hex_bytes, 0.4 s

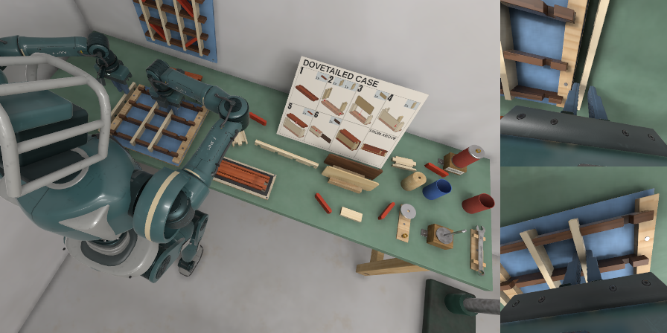R -254 874 627, 1 100 1, 94 0 -34, 11. L -451 853 705, 0 100 0, -94 0 35, 17. Base. Camera 1783, 5 91 41, 100 -6 0

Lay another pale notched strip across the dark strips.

7FE7FE80E800800800CBD8027FF857800800800D76800800800
